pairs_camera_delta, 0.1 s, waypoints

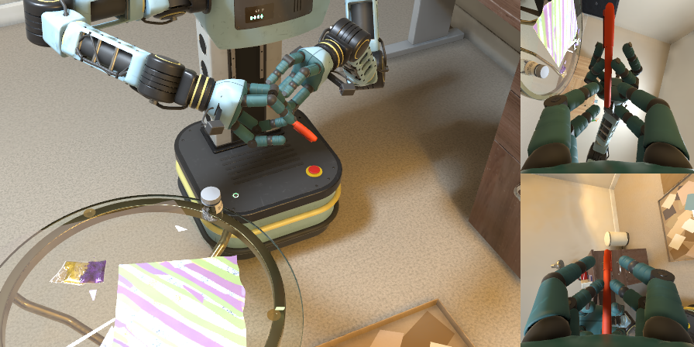R 40 -88 1136, 94 32 14, -33 70 63, 31, tips 19 -23 131, 19 24 131, -19 11 128, -19 -11 129. L 31 -143 1180, -65 54 -54, 19 -57 -80, 23, tips 19 21 132, 19 -19 131, -19 -18 131, -19 19 131. Camera 1550, 0 -72 -69

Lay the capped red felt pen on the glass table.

R: position x=+0 y=+0 z=+1 grip=+1 index index_x=+0 index_y=+0 index_z=+0 middle middle_x=+0 middle_y=-13 middle_z=-6 ring ring_x=+0 ring_y=+13 ring_z=-6 | L: position x=+60 y=-42 z=+43 rotation rx=-0.2 ry=+0.2 rz=-0.1 grip=-2 thumb thumb_x=+0 thumb_y=-2 thumb_z=-1 index index_x=+0 index_y=+0 index_z=-1 middle middle_x=+0 middle_y=-1 middle_z=-1 ring ring_x=+0 ring_y=+0 ring_z=+0
